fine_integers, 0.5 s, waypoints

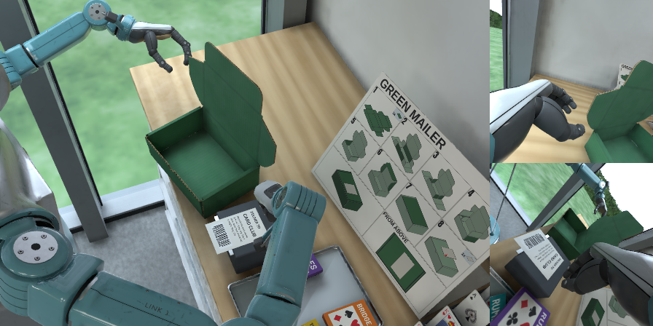R 489 -254 947, 17 -4 -98, 19 98 -1, 3, tips 15 39 125, 21 55 126, 4 59 126. L 580 229 970, -2 -87 -50, -100 3 0, 34, tips 15 -22 124, 21 -71 125, 4 -72 125. Base. Camera 70 -698 1908, 38 49 -79, 79 -62 -1
48897,-25434,94669,2870,29538,-375,326,1525,3893,12462,2086,5521,12595,377,5917,12556,58016,22919,96997,15588,-16037,9019,3449,1456,-2217,12417,2148,-7129,12495,395,-7203,12507,0,0,0

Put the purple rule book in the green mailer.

49885,-28072,94262,3091,29658,-764,1034,1522,3337,12432,2092,6059,12515,375,6103,12502,58002,22899,96999,15588,-16038,9019,3462,1469,-2194,12419,2145,-7134,12492,399,-7153,12505,-3,15,3
